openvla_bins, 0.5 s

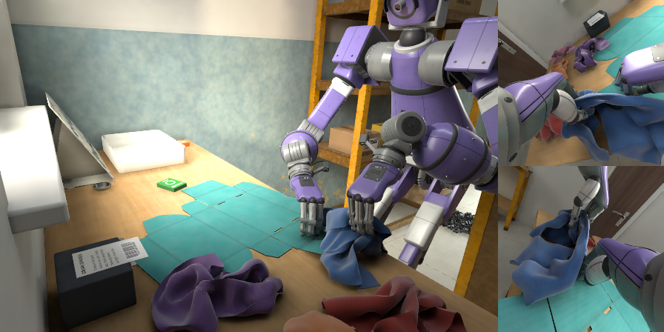R 157 159 771, 0 100 -2, 8 -2 -100, 0, tips 13 52 121, 22 46 124, 3 51 124, -13 51 122. L 233 126 675, -1 94 33, 74 -21 64, 0, tips 14 -37 125, 19 -52 126, 2 -50 126, -13 -47 122. Base. Camera 1155, 2 -94 -33

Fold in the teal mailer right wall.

128 128 128 128 128 128 0 128 128 128 128 128 128 128 128 128 128 128 128 135 126 120 128 128 128 0 128 128 128 128 128 128 128 128 128 128 128 128 128 128 128
